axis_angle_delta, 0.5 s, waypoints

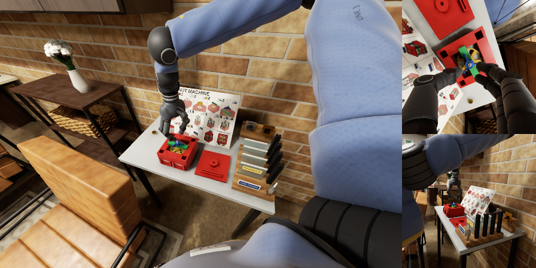R 604 -68 140, -1 1 -100, -38 93 1, 27, tips 0 -25 176, 15 24 178, -15 24 178. Base. Head -19 43. Camera 135 -31 574, 68 -23 -69, -32 -95 0

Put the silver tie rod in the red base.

position: 0.1 -0.1 15.2; rotation: -0.95 0.28 -0.14 0.1; gripper: 2.7; thumb: 0.0 0.0 0.0; index: 0.0 0.0 0.0; middle: 0.0 0.0 0.0
base: 0.0 0.0 0.0
